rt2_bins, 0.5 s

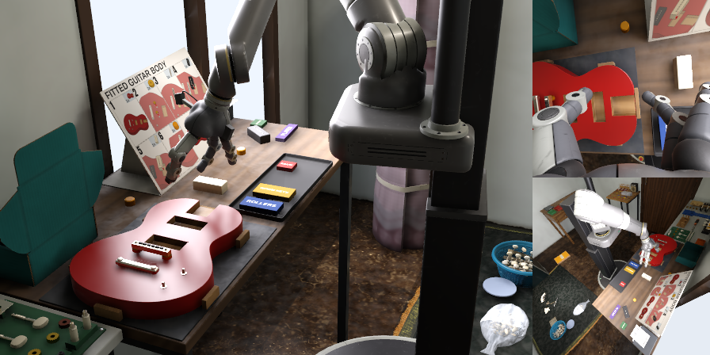R 505 53 139, 41 4 -91, -31 -93 -18, 86, tips 0 -62 176, 30 124 157, 0 47 178, -30 125 157. Base. Camera -62 1448 855, 24 -86 -45, -97 -25 -3

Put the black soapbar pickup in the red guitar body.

0 124 36 123 118 124 104 161 128 140 128 128 128 128 128 121 128 128 128 128 128 128 128
